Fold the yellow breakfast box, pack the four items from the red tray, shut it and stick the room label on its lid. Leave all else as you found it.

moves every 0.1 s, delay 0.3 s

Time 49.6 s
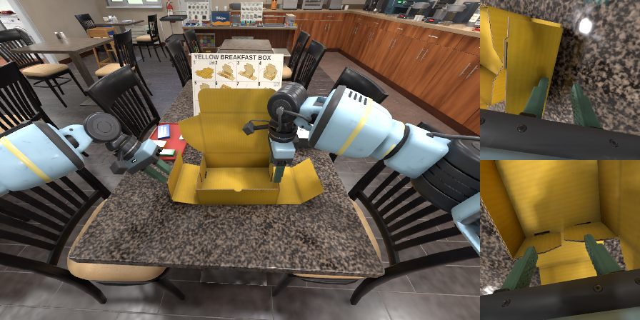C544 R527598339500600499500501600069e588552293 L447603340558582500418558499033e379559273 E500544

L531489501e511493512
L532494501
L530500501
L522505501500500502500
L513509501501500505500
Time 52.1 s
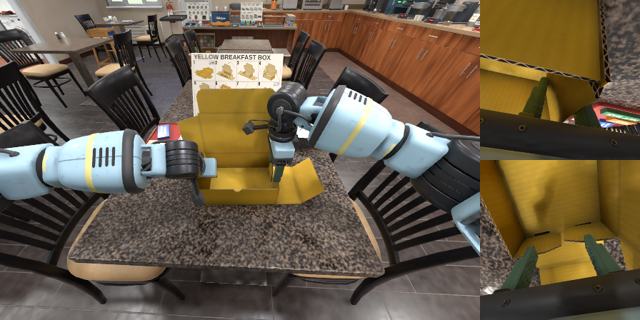C544 R527598339500600499500501600068e587552293 L471607346501582557400501500034e399549289 E500544

L494510502500499506500
L493513502499499506500
L492514502499499506500
L490512502499499509500
L489511502498499511500
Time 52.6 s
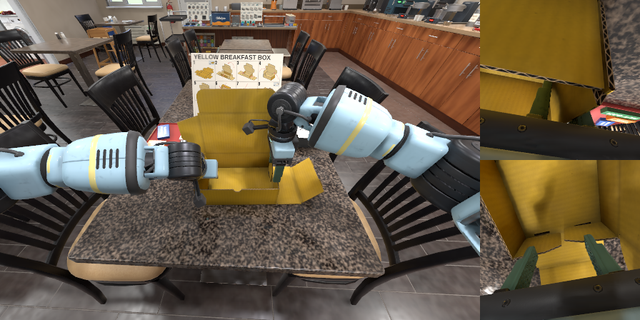C544 R527598339500600499500501600068e587552293 L471609346498581558400497500021e401550290 E500544

L488510502499499512500
L487510502500499512500
L489511502500499508500
L490512502
L491514502500499501500e499503499
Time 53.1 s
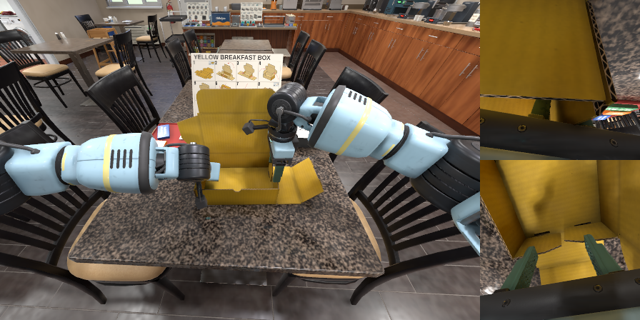C544 R527598339500600499501501600068e587552293 L469609346485581557402482500022e406548292 E500544

L492516502500499500500
L492518502500499500500
L493519502500499499500
L494519503501499497500
L496519503501500496500
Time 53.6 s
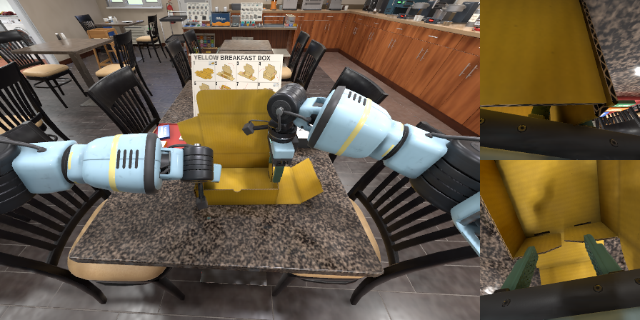C544 R527599340499600500501500600068e587552293 L469610347484581557402480500021e406549292 E500544

L498519503502501495500
L499519503502501495500
L498519503
hold
hold
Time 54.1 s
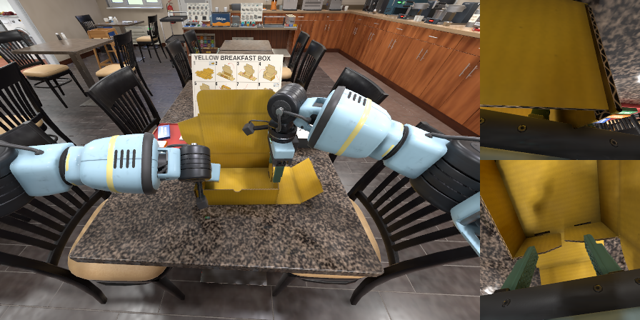C544 R527599340500600500500500600068e587552293 L470611347490582556401488499021e404550291 E500544

R500495496501500500466 L497515504503500497505
R503482490 L498512504503500495500
R513477485501497500500 L498509504503500495500
R522482483501492501500 L498506504503500495500
R523489487503480503500 L498506504
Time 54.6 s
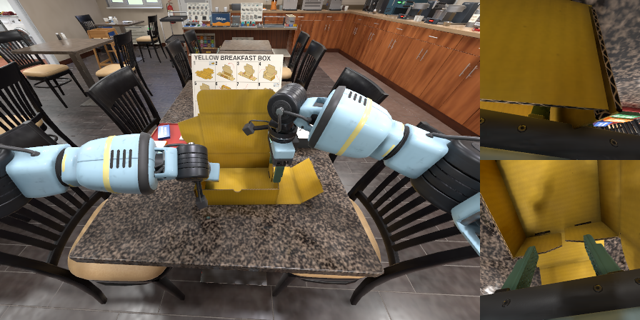C544 R527596337500600500500500600053e590550292 L470611346494583555400493500026e402550290 E500544

R517495493504468505500
R514499496505460506500
R513500499505457507500
R517502502506458506500
R524505506506459506500
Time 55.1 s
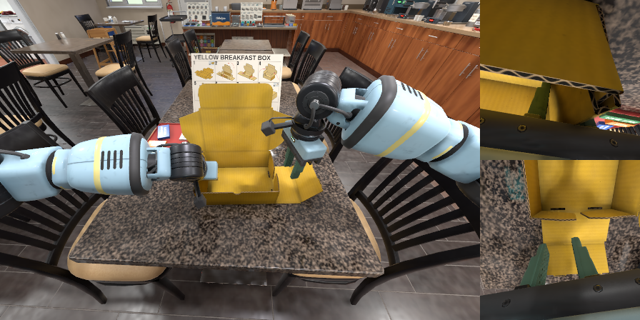C544 R537589330493600505464493593034e605549285 L471610346498583556400498500026e401551289 E500544

R534511512504461505500
R543514519504464504500
R548517522504467503500
R549519522504469503500
R535525517503477503500
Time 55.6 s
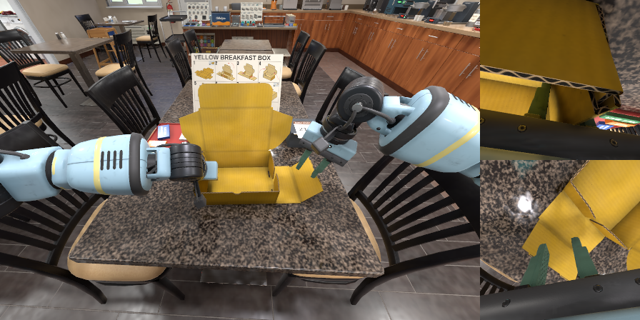C544 R551592333478597505412478541034e617553276 L471610346498583556400498500026e401551289 E500544

R519532510502486503500
R506536505501494502500
R500536502501498502500
R498523500
R499508500
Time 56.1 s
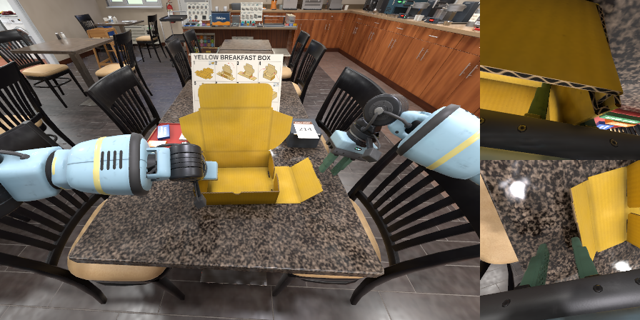C544 R570605341470595500405470500034e620559272 L471610346498583556400498500026e401551289 E500544

hold
hold
hold
L495505503501499503495
L492502503501499506500
L491502504501500509500
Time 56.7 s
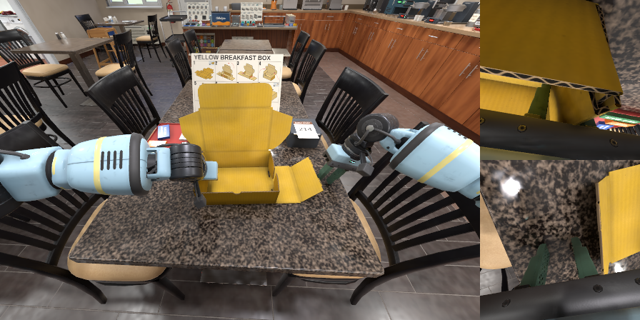C544 R570613341469595500405469499034e620562272 L471610346498583556400498500026e401551289 E500544

L492502502501500511497e509493505
Re501496501 L492503501501500511500
L492503501501500511500
L494504501501500508500
L496506501
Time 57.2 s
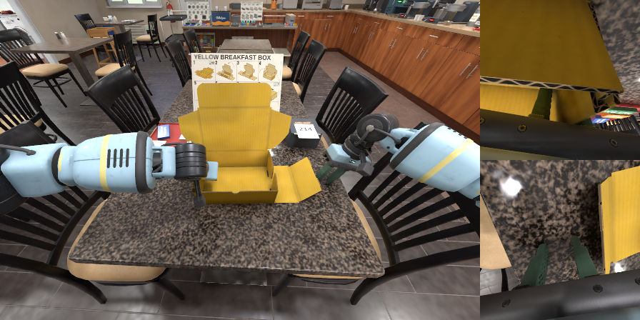C544 R570612341469595500405469499034e620561271 L468610347486582556401484499020e405548291 E500544

hold
hold
L496508500501499502496
L496510500501499502509
L496512500501499503490
L495514500501499503500
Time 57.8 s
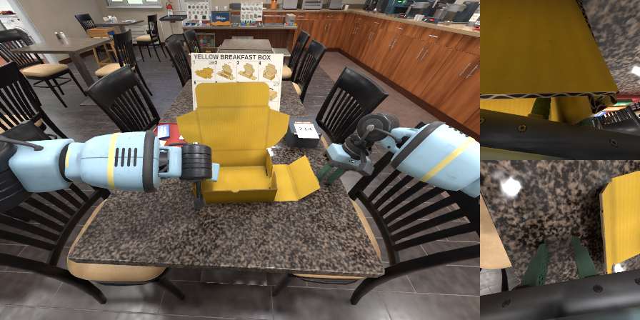C544 R570612341469595500405469499034e620561272 L467610347482581556402478500022e406547292 E500544

L495516500501499503510
L495518500
hold
L496516501501500503490
L500501502500500500500
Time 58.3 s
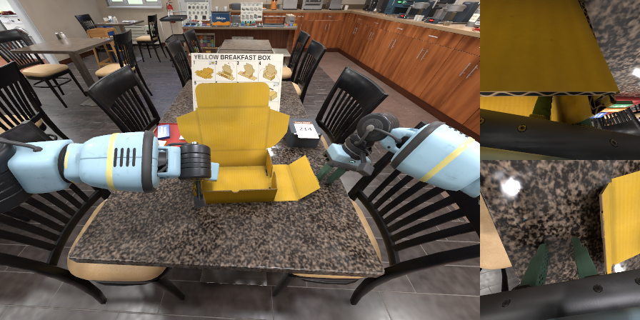C544 R570612341469595500405469499034e620561272 L467610347482581556402479499029e406548292 E500544

hold
hold
hold
hold
L500503499502499496507
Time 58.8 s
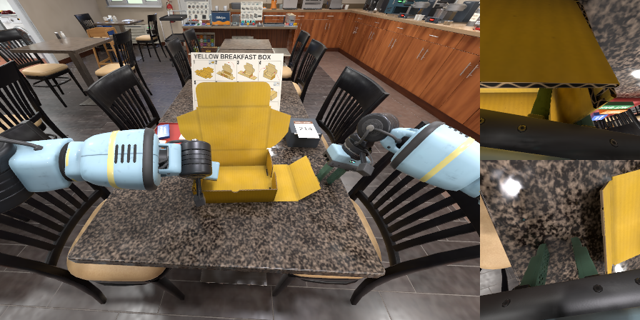C544 R570612341469595500405469499034e620560271 L467610347483582554402479500022e406548291 E500544

L501502499503499491500
L501503499503500489500
L501503499503500489500
L500507499502500492500
L500511499502500496500
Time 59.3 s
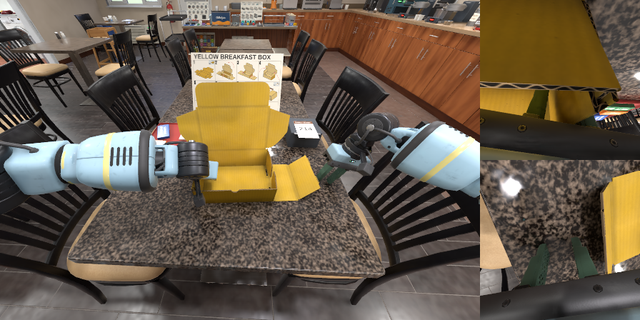C544 R570612341469595500405469499034e620560271 L467610347489582556401488499029e402549290 E500544

hold
L498511499
L498511499501500500500
hold
R501497501500500500540
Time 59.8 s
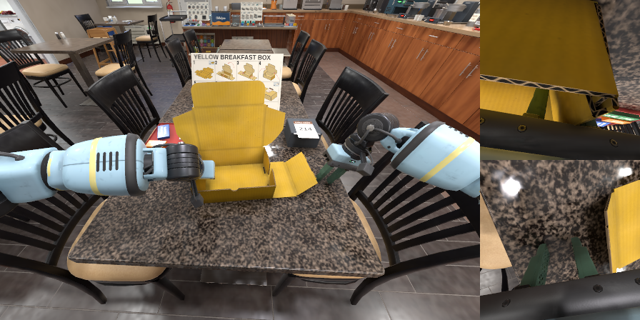C544 R570612341469595500405469499034e620561272 L468610347497582558400498498028e399551288 E500544

R505482501500500500540
R507466501500502500540
R493463499498512498540
R474468495496522496528
R459473493495529495500
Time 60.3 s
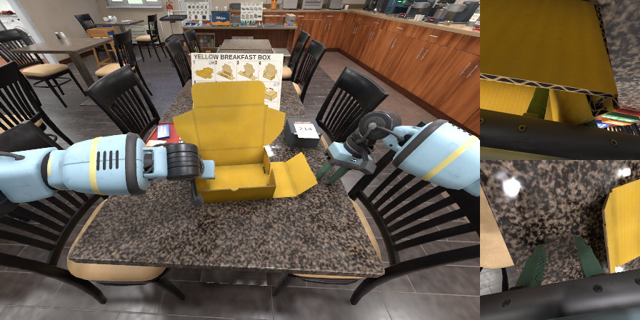C544 R571607341469595501405469500057e621558271 L468610347497582557400498498029e399551288 E500544

R454477492495533494500
R452481493494537494500
R453484495494540494500
R459490500494541493500e465487524
R465496504494542493500e462488523
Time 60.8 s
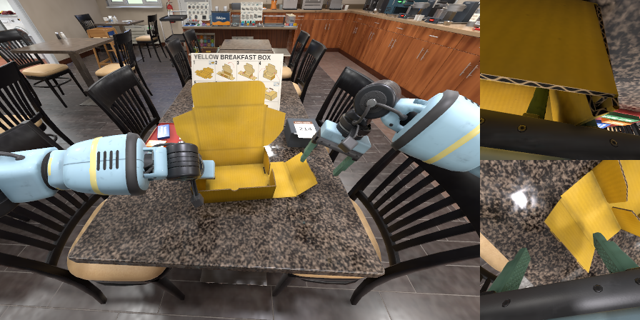C544 R554591338479598506414479547092e613551279 L468610347497582557400498498029e399551289 E500544

R470502507494541494500e462493520
R473505508494539494500
R476509511496529495500
R478514513498516497500
R484516512499507499500
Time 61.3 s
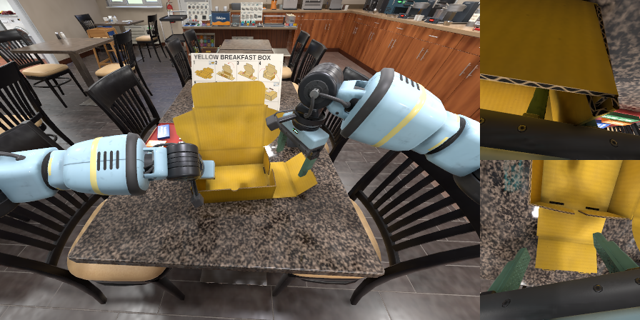C544 R534588339496600503471496595092e593546291 L468610347497582557400498498028e399551289 E500544

R489517510
R494517507
R497515504
R499509502
hold
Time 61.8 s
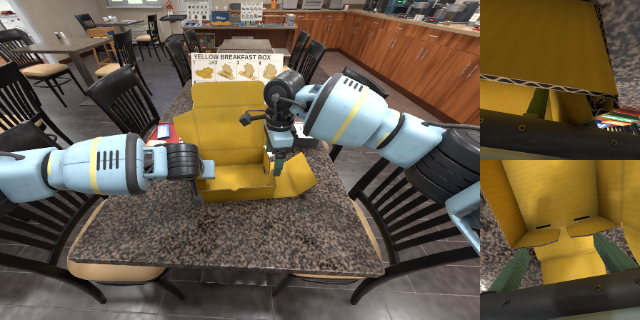C544 R525596344500600500493500600092e582549294 L468610347497582557400498498028e399551288 E500544

hold
R500508501500500500481 L495508500502499502492
R500509501 L493506501502497503500e502499501
R500510500 L494504502502497503500
R500508501 L493502502502497505500
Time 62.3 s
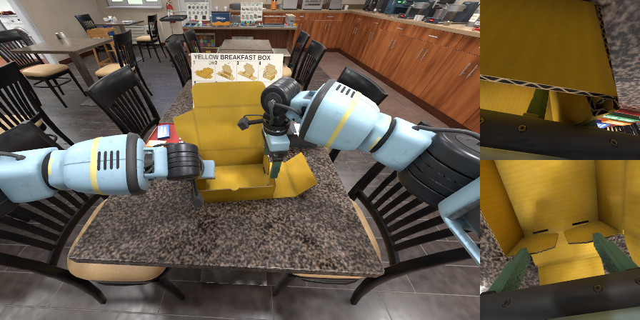C544 R524597345500600500493500600091e581550295 L468610347497582557400497498029e400551289 E500544

L491503502502498508500
L490504502501499511500
L489505502500499513500
L489506501500499512500
L489508502501499508500
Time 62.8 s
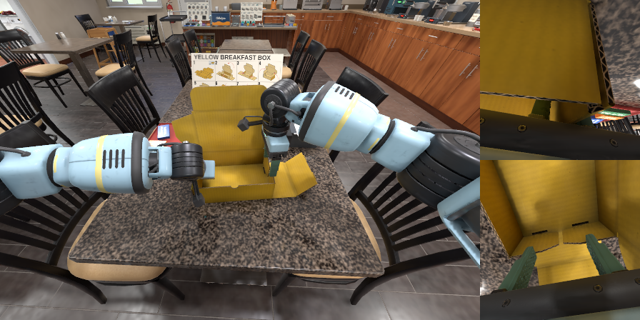C544 R524598345500600500493500600072e581550295 L466610347487581557401488494021e403549291 E500544

L490510502
L490510502500498503500
hold
hold
L489513501
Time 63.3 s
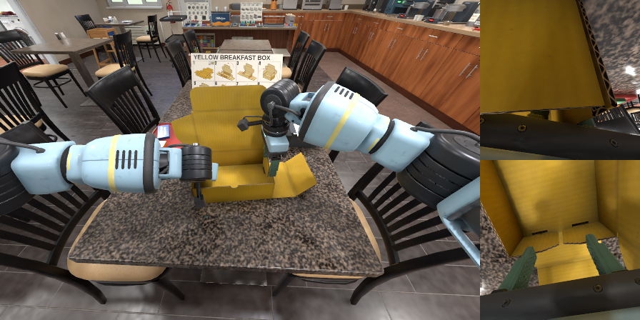C544 R524598345500600500493500600072e581550295 L465610347478579557403477495022e406549292 E500544

L489517500
L488519500
L488521500
L488522500500498503500
L488524500
L489524500500498503500
L489524501
L490522501501499502497e499507499
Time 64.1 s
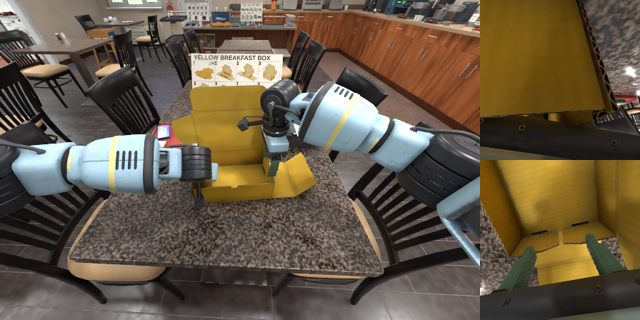C544 R524598346500600500493500600072e581550295 L465610348479579557403478494022e405550292 E500544

Le499506499
hold
hold
hold
hold
